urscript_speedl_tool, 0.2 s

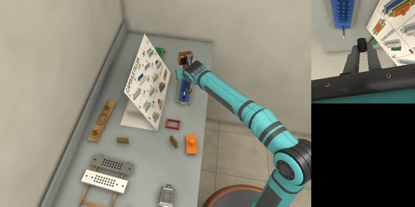R 145 1032 1049, -16 72 68, -97 0 -23, 17. Base. Camera 1185, 0 77 64, 100 -1 0

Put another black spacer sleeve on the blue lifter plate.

speedl(in_tool([-0.092, -0.138, 0.176, -0.15, 0.04, -0.15]), a=5)
rq_move(234)
set_base([0.000, 0.000, 0.00])
